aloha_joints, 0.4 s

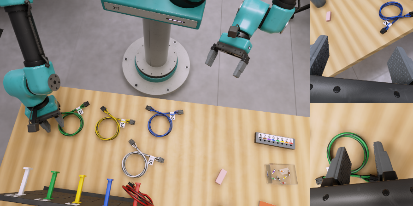R joints -4 49 89 -7 19 149, 764 -191 72, 40 30 -87, 60 -80 0, 38. L joints 33 12 139 126 39 -21, 461 333 188, 87 -22 -45, -40 -83 -38, 94. Camera 861 198 868, -31 -7 -95, -24 97 0
[0.578, 0.215, 2.420, 2.194, 0.686, -0.360, 1.00, -0.066, 0.851, 1.549, -0.122, 0.335, 2.599, 0.41]

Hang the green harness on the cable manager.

[0.577, 0.215, 2.420, 2.195, 0.686, -0.360, 1.00, -0.067, 0.866, 1.536, -0.173, 0.364, 2.654, 0.41]
